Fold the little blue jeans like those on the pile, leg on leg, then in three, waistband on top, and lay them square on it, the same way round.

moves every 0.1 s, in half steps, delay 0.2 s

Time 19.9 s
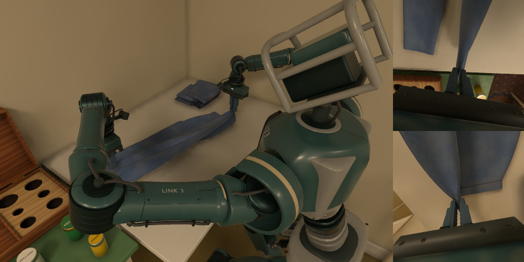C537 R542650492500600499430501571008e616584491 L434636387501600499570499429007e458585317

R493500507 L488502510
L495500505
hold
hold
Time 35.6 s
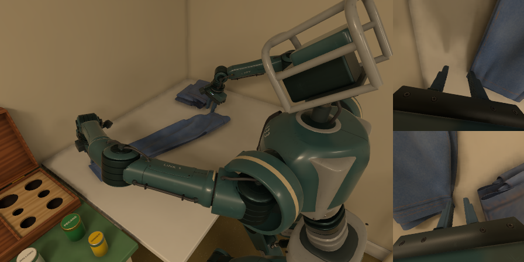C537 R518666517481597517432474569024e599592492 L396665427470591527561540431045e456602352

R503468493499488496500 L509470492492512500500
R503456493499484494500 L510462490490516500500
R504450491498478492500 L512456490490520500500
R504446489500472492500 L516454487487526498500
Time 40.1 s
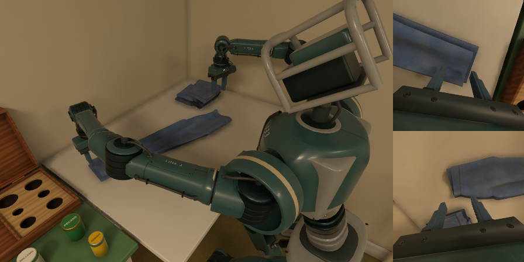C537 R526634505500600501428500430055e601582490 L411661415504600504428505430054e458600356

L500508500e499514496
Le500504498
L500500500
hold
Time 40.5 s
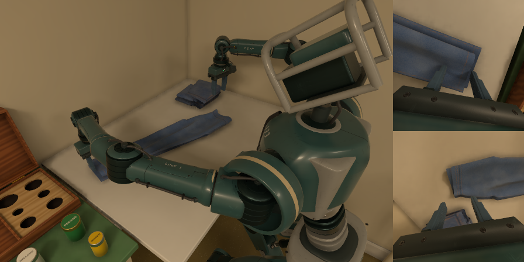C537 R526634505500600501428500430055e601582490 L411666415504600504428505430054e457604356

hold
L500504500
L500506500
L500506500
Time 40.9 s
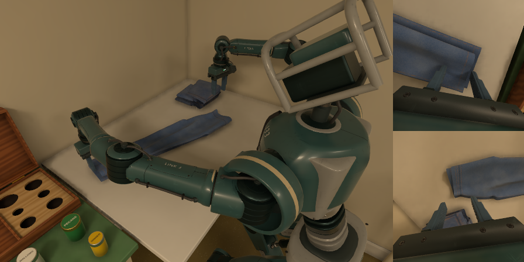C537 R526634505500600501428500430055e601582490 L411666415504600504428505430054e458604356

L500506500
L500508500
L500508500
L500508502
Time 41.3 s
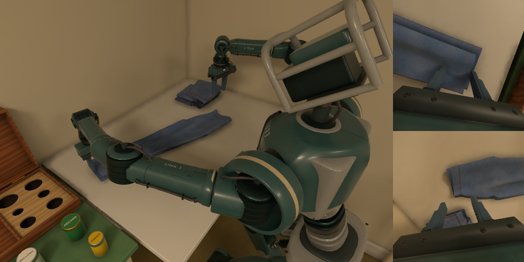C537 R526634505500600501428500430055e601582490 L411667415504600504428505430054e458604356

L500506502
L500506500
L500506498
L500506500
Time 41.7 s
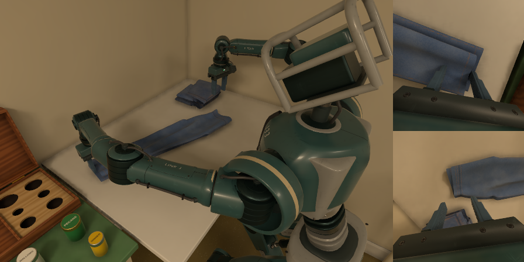C537 R526634505500600501428500430055e601582490 L411669415504600504428505430054e458605357

L500506500
L500508500
L500508500500500500491
L500508500
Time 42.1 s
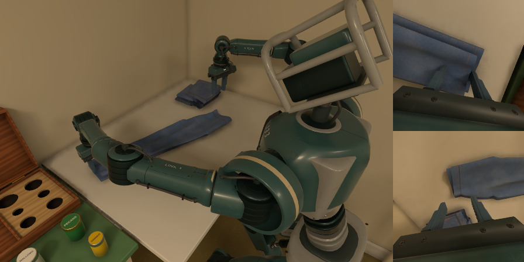C537 R526634505500600501428500430055e601582490 L411670415503600504428505430054e458606357

hold
L500508500500500500503
L500508500500500498496
hold
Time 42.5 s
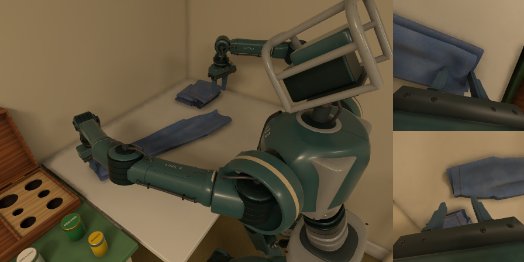C537 R526634505500600501428500430055e601582490 L411670415503600504428505430046e458606357

L500508498500500500494
L502508498
L502508498500500500493
hold
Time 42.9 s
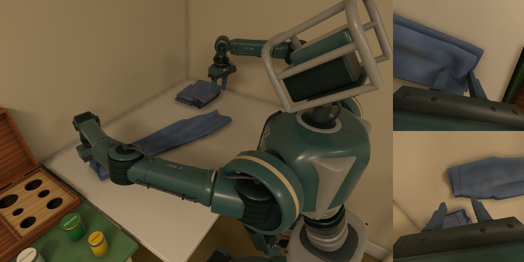C537 R526634505500600501428500430055e601582490 L411670415503600504428505430041e458606356

L500508498500500498494
hold
L500508500500500500493
hold
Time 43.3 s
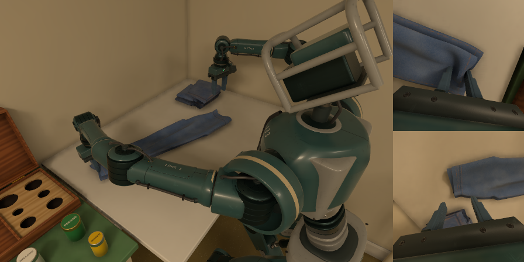C537 R526634505500600501428500430055e601582490 L411670415504600504428505430029e458606356

L498508498498500500493
hold
L500508498498500500493
hold
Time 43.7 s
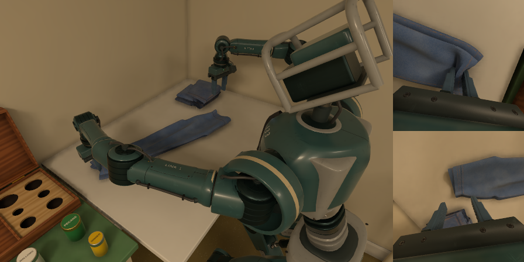C537 R526634505500600501428500430055e601582490 L411670416503600504428505431017e458606356

L497510496500498500493
L497508496500498500493
L497508496500500500494
L497510496498500500494
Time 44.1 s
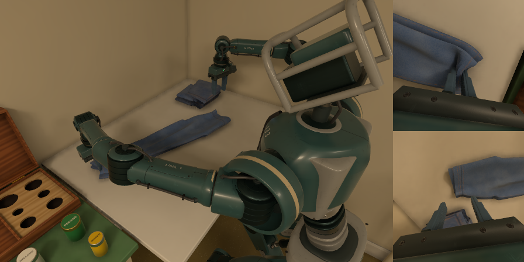C537 R526634505500600501428500430055e601582490 L412670416504600504429506430012e458606357

L499510496498500500494
hold
L497508496
hold
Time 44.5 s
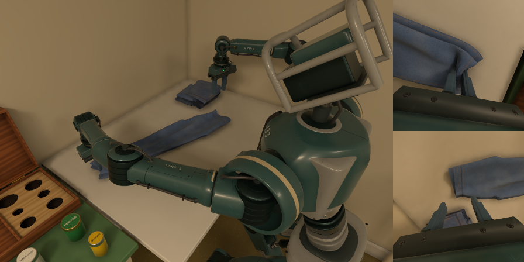C537 R526634505500600501428500430055e601582490 L412670416503600505428506430012e458606356

hold
Re502500500 L500506498e500516498
L500504498
L502500502
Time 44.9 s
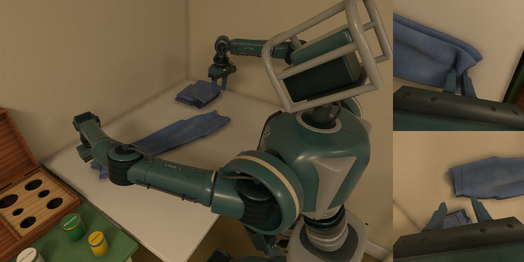C537 R526634505500600501428500430055e601582490 L412670416504600504428506430012e458606356

L507492505
L512484508
L514478511
L515472515
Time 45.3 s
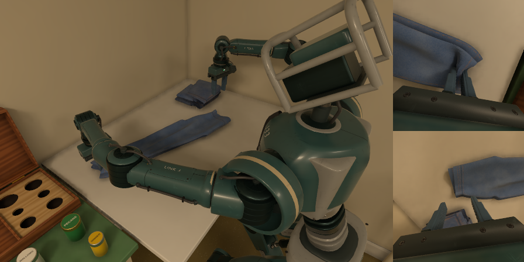C537 R526634505500600501428500430055e601582490 L413668417503600504428505430012e457607356

L519468517
L522464520
L525460522498500500500
L525460524
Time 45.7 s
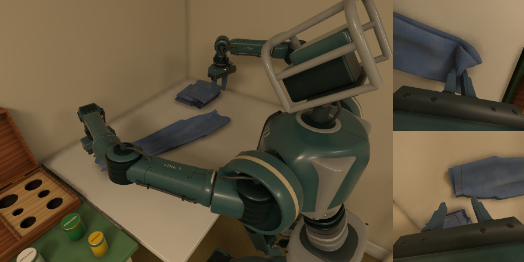C537 R526634505500600501428500430055e601582490 L416663420503600504428505430011e458604356

L525460524500500500500
L527464523502500502500
L529464523
L529464525502502502500
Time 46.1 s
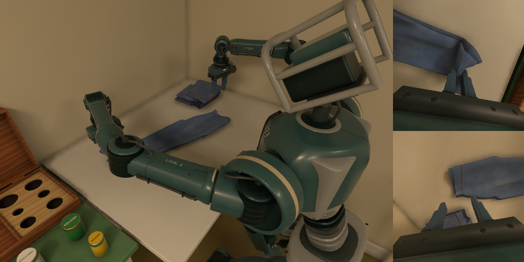C537 R526634505500600501428500430055e601582490 L421654424503600503428505430011e458600358

L530464527
L532466528502502502500
L532466528
L534466530502502502500
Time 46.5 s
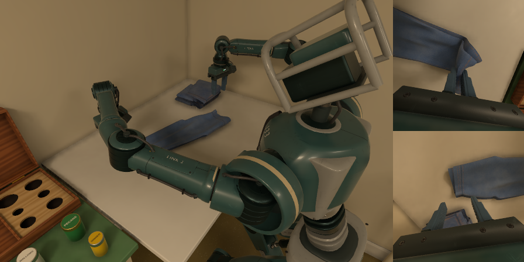C537 R526634505500600501428500430055e601582490 L427647430502600505428505431011e459597360

L537468532502502502500
L537474532503502504500
L537478534
L537484534502502502500
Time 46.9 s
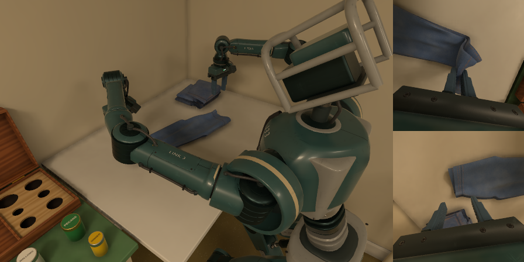C537 R526634505500600501428500430055e601582490 L436640437500600507426504432011e462592363

L537492534502502502500
L537504532503502504500
L536514530502502502500
L534524530502502502500
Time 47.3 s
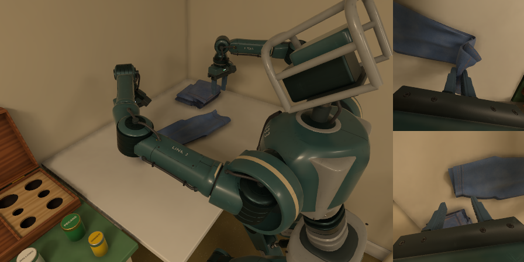C537 R526634505500600501428500430055e601582490 L442637443499600508426504433011e463591367

L532532530504502501500
L532536528
L532538527504502501500
L530540527
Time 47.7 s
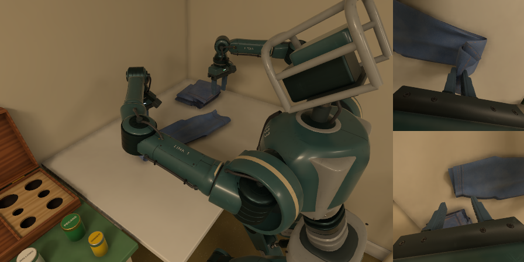C537 R526634505500600501428500430055e601582490 L450644450498599510424505435008e465594371

L529540525502502502500
L529540523
L529540523502502500500
L527538523504502499500e509512515
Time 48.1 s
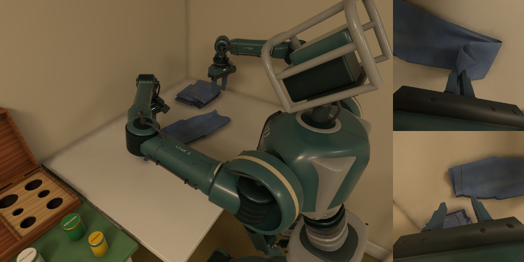C537 R526634505500600501428500430055e601582490 L457652456497599512424505436008e467598374

L527536523
L525530524502500502500
L523530522504500501500
L522526518
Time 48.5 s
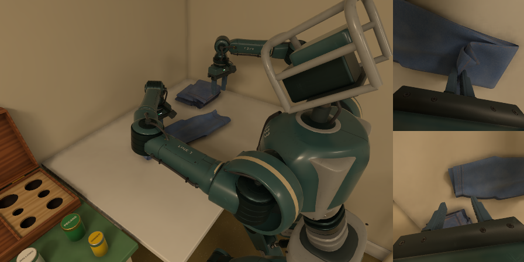C537 R526634505500600501428500430055e601582490 L462660461497599514423506436008e469601378

L519522515502502500500
L515516513
L510512510502500500500
L507508507
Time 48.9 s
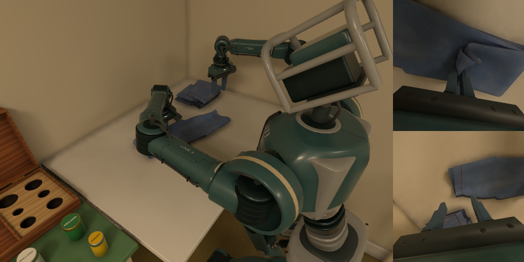C537 R526634505500600501428500430055e601582490 L466664464497599515422507437008e470603380

L507506503
hold
hold
L500502502
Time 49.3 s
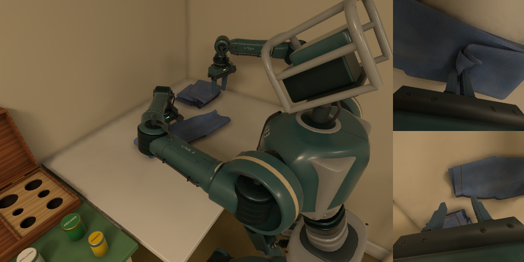C537 R526634505500600501428500430055e601582490 L467666465497599516423508437008e471604381

hold
hold
L505498503
L507494507
L510494510
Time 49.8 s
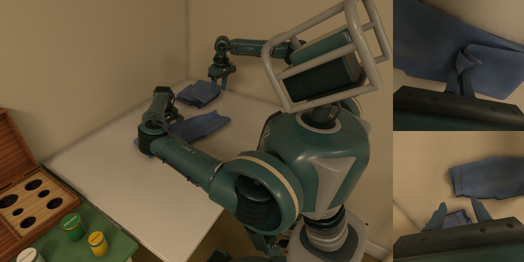C537 R526634505500600501428500430055e601582490 L467666465497599516423508437008e471604381

L510498508
L507500507
L505500505500500500514
L502498502504500499500
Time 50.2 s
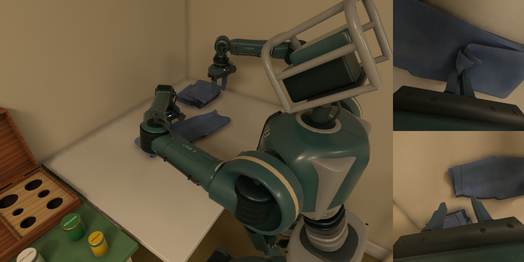C537 R526634505500600501428500430055e601582490 L469665467497599516423508437008e473604383

L500498500506498497528
R500500500 L498496498507498495500
L498498498507500493540
L498496498507500493537
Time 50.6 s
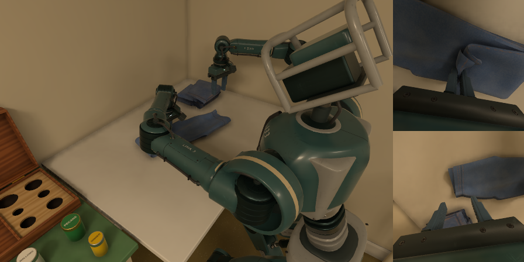C537 R526634505500600501428500430055e601582490 L470664467497598518423510437008e472604382

L498496498507500493538
L498496498507500495500
L498496498507500495500
hold
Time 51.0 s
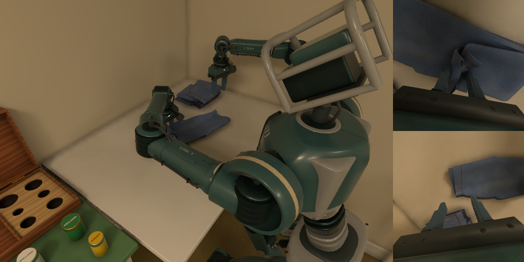C537 R526634505500600501428500430055e601582490 L469664467502597523424517437040e470605379

L500500498502500498500
hold
L500500500
hold
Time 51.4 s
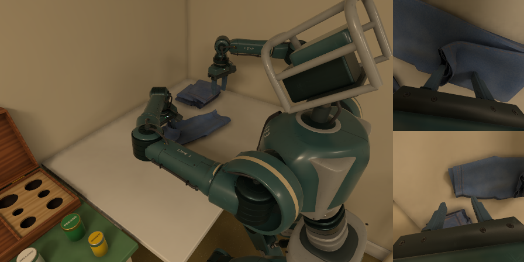C537 R526634505500600501428500430055e601582490 L469663466505596526424521438060e468605377

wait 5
L500500502
L503500504
L507500507
L512500510
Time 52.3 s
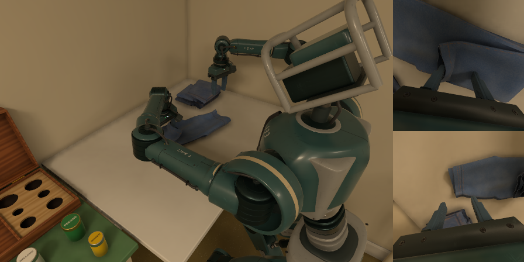C537 R526634505500600501428500430055e601582490 L469663467505596526424521438060e468605378

L517500513
L521498516
L525496522
L527492525
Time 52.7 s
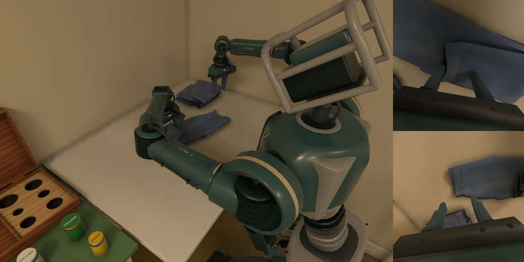C537 R526634505500600501428500430055e601582490 L472663469505596526424521438060e470605379

L527482523
L524468518
L516454507
L507446497500498500500
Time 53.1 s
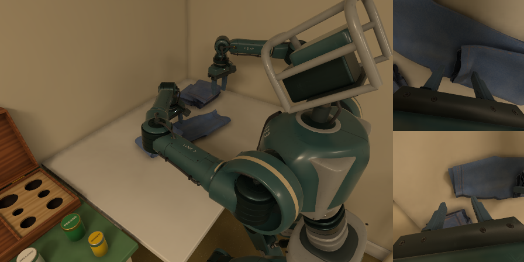C537 R526634505500600501428500430055e601582490 L478659474505596526424521438060e474603385

L499446486498498500500
L492450479496496501500
L485456472496496501500
L481460467496496499500
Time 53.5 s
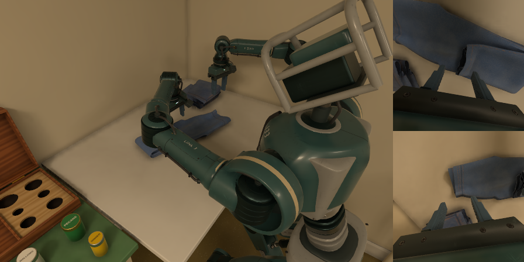C537 R526634505500600501428500430055e601582490 L478650473505597525425520437060e474599384

L477464464496496499500
L474468462
L474472462498498498500
L474474460497498496500
